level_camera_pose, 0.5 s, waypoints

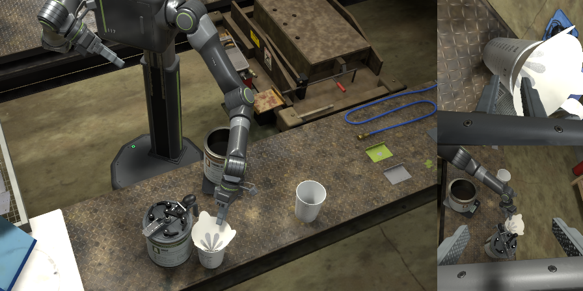R -277 1051 1217, 74 67 -7, 34 -46 -82, 110. L 46 1652 1053, -20 84 -50, -37 -54 -76, 28. Camera 1820, 2 76 65, 100 -2 0
R431763554574567493534454418110 L511913513480584450463446424028

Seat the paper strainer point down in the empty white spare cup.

L511914512480584450463446424028
